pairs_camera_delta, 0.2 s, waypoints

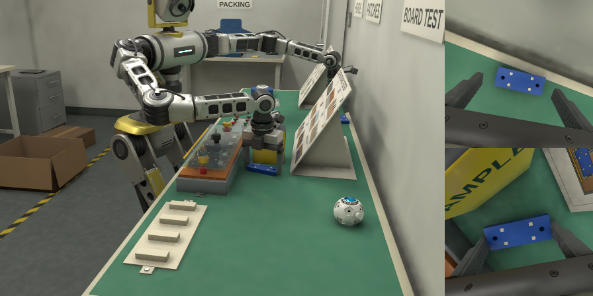R 122 58 1259, 4 91 42, 87 17 -46, 95. L 517 -179 1789, 30 91 31, -5 33 -94, 110. Base. Camera 1291, 0 -94 -33

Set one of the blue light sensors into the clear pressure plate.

R: position x=-6 y=-47 z=-17 rotation rx=+0.0 ry=-5.7 rz=-2.0 grip=-6 | L: position x=+0 y=+0 z=+0 rotation rx=+0.0 ry=+0.3 rz=+0.2 | base forward=+0 left=+0 turn_left=+0.0
